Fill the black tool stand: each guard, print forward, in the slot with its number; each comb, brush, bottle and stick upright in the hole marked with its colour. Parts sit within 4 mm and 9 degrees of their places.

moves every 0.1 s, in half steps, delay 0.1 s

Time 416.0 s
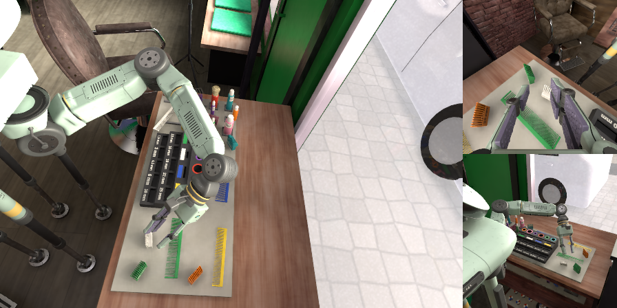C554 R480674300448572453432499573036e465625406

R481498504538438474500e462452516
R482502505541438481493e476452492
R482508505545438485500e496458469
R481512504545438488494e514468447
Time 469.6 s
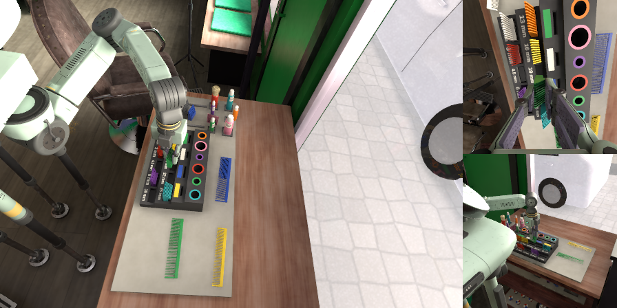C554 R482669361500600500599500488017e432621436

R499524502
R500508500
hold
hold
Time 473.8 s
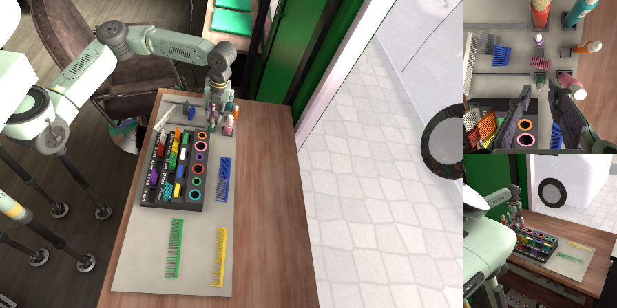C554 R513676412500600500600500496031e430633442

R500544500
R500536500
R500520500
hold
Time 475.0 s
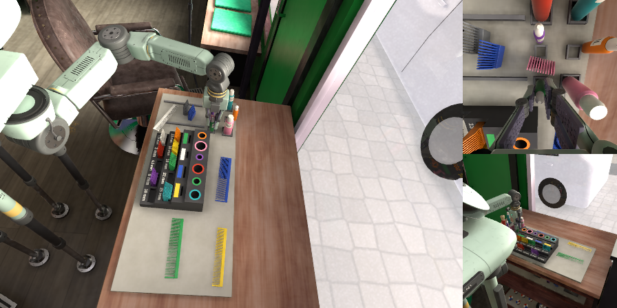C554 R513685412500600500600500497016e429637443

R500500500500500500504
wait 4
R500482500
R499460497
R499436487
R495422473
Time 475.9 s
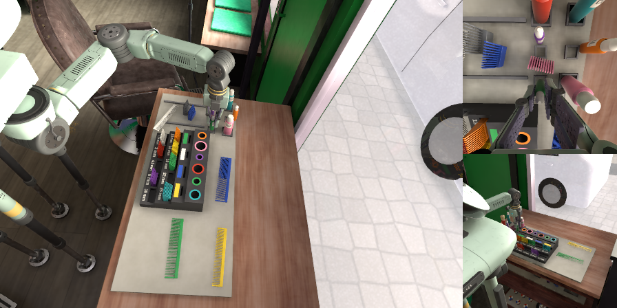C554 R513681412500600500600500497016e429635443

R493422451500502500500
R488432429
R485450411e522472476
R483468402e528480475
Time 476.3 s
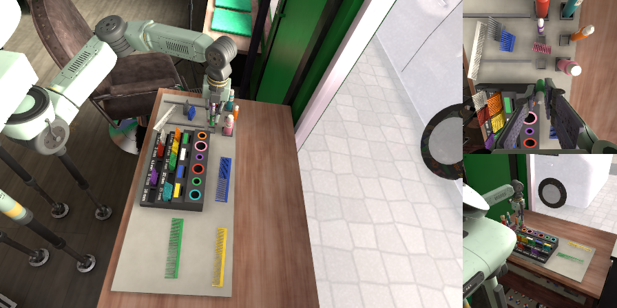C554 R511665402500600500600500496016e432626438

R484482398e530482474
R482490397e531482472
R483496392
R483500395
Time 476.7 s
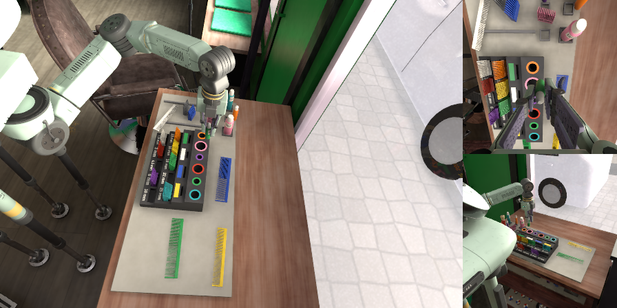C554 R508660380500600501600500496016e438622433

R483504395
R484506398
R484510405
R485514415e536498461
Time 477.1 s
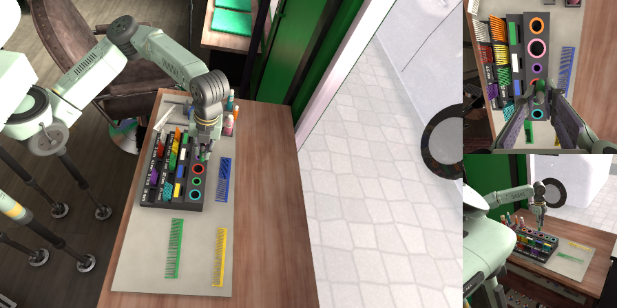C554 R504661358500600501600500496016e446618424

R490522444
R496526472
R500518493
hold
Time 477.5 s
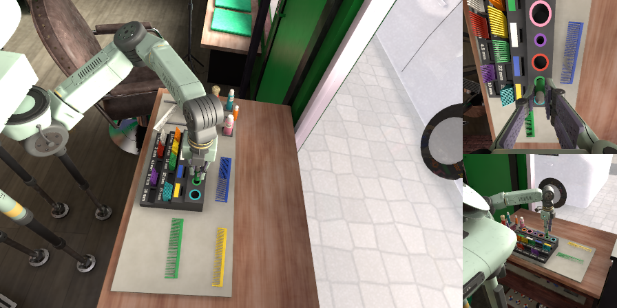C554 R502665345500600501600500496016e452618418

hold
hold
R500502500
R500506500
R500508500
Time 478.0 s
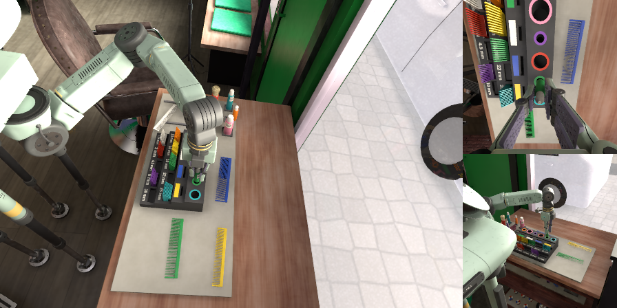C554 R502666345500600500600500496016e452618419

R500510500
R500510500
R500510500
R500510500
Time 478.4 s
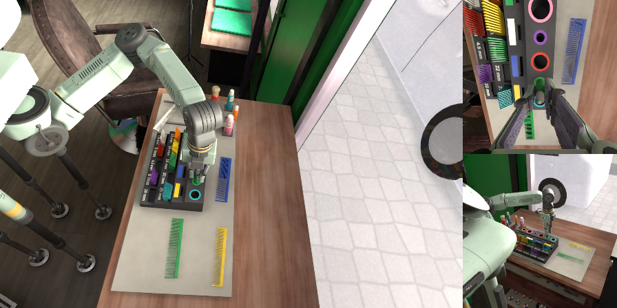C554 R502668345500600500600500496016e452619419

R500510500
R500510500
R500510500
R500510500
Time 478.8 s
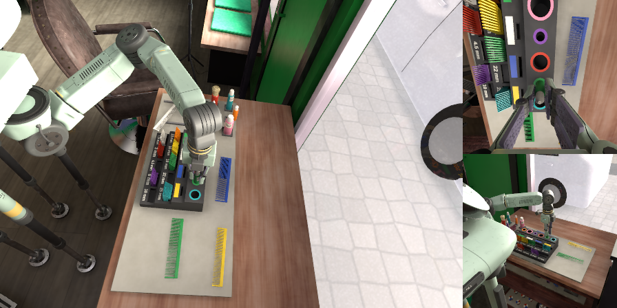C554 R502670345500600500600500496016e452620419

R500510500
R500510500
R500510500
R500510500
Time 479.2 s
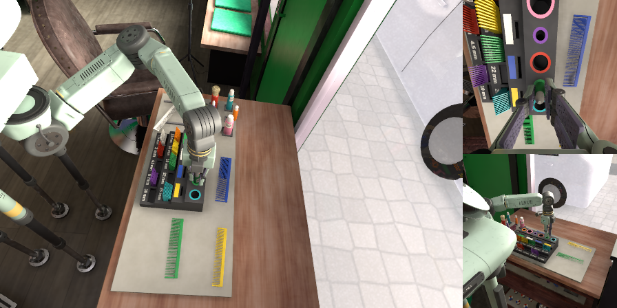C554 R502672345500600500600500496016e453621420

R500510500
R500508500
hold
hold
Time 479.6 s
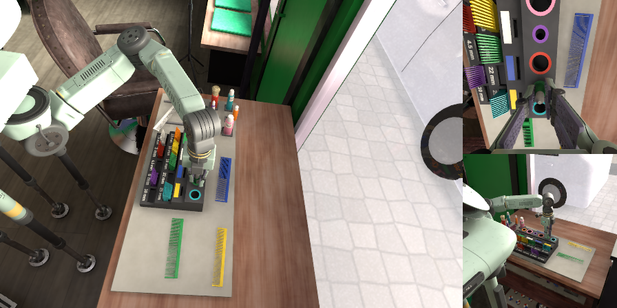C554 R502674345500600500600500496016e453622420

hold
R500500500500500500510
R500500500500500500509
hold
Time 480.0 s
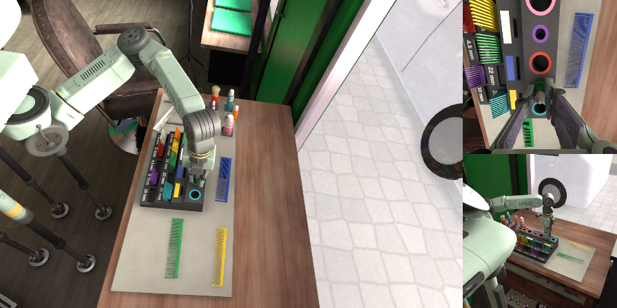C554 R502674345500600500600500496019e453622420

hold
hold
hold
R500478500
R500456504
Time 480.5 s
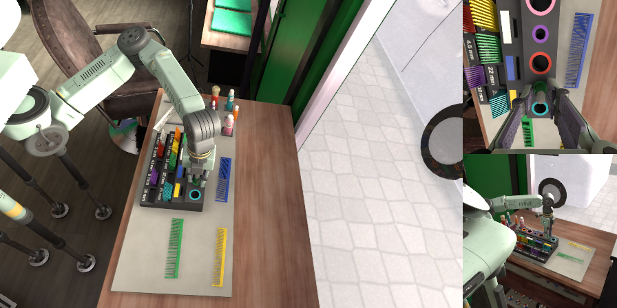C554 R502674345500600500600500496025e453622420

R501438517
R505434536
R510450570e470496529
R512472597
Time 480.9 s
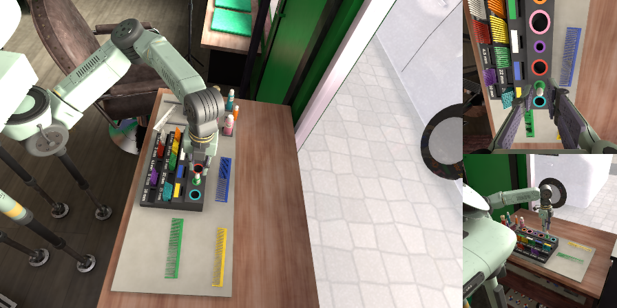C554 R503661350500600500600500496025e450617420

R514490613
R515494611
R515498611
R516498614
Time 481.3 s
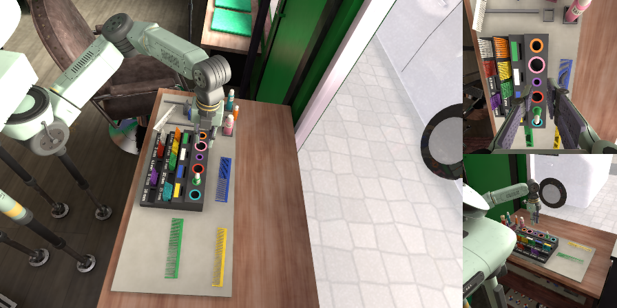C554 R506658374500600500600500496025e440620430

R516500614e465522533
R516502614
R515502611
R514502610
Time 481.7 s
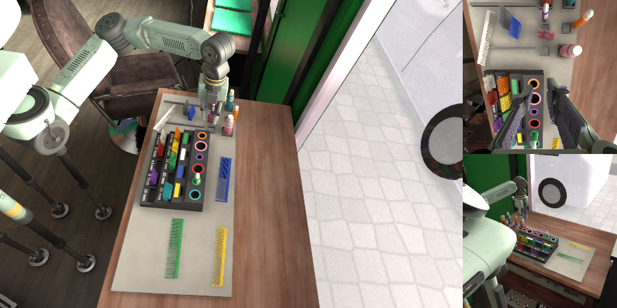C554 R509659398500600500600500496025e433624437

R515506611
R515508611500500500503
R515514604500500500503
R513520593
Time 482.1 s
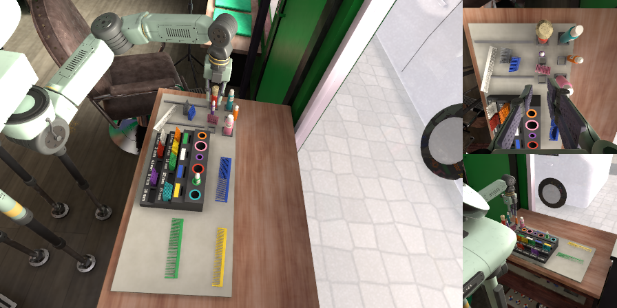C554 R512660422500600499600500496028e428626440

R510524567
R506524539
R504516517
hold
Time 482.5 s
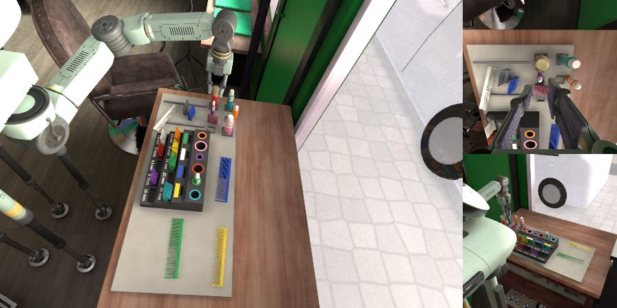C554 R513665435500600499600500496028e427629442

hold
hold
hold
R499516497
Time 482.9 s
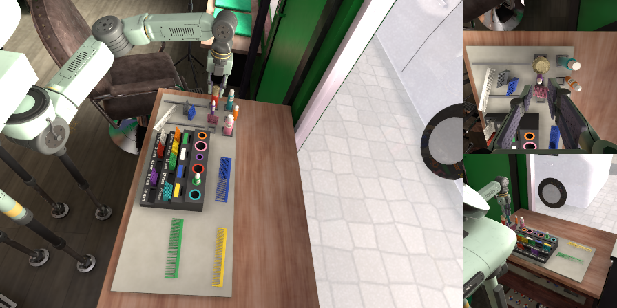C554 R513665435500600500600500496028e427630442

R498534496e488496504
R498550496
R497556498
R498558499
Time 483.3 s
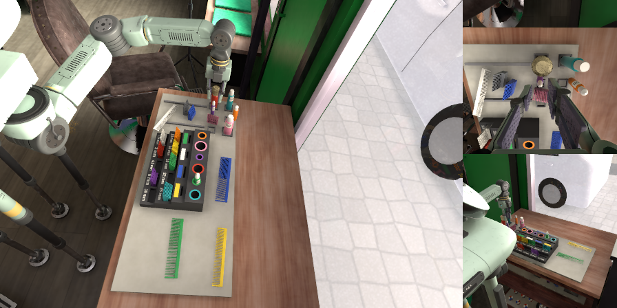C554 R513673434500600500600500496028e426630443

R500552500
R500544500
R500534500
R500520500
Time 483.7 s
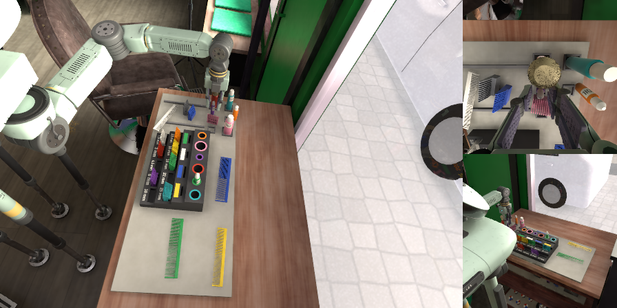C554 R513684434500600500600500496028e424636445

hold
hold
R500498500501500498480
hold
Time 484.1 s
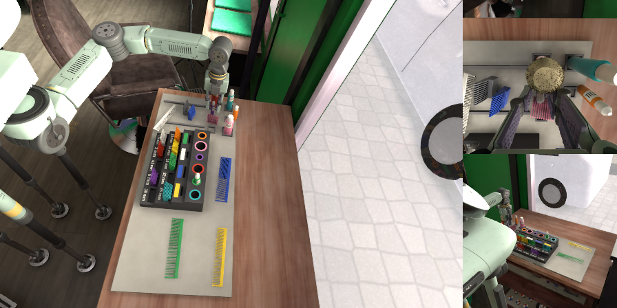C554 R513685434500600500600500496028e424636445

hold
hold
hold
hold
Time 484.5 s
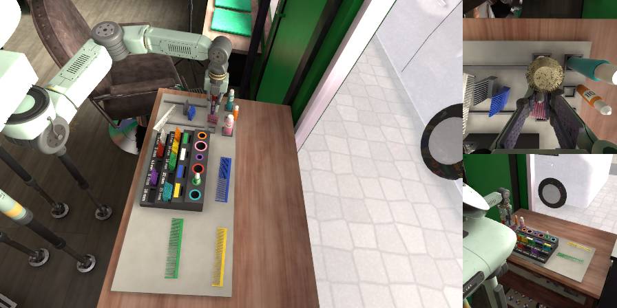C554 R513685434501600500600499496014e424636445

hold
hold
R500482500499500502504
R498462499
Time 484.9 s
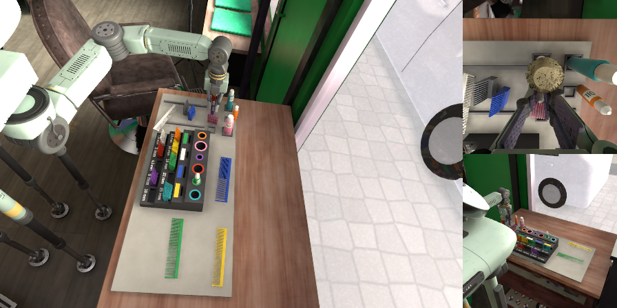C554 R513685434500600500600500496013e424636445

R497436489
R497422475
R493422451
R490434430
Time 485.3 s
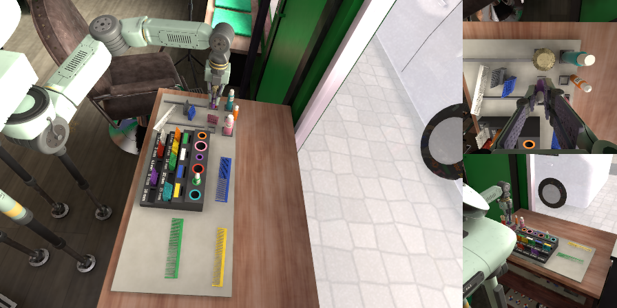C554 R512671430500600500600500496013e425630443

R487448412
R485464403
R484480398
R483490395
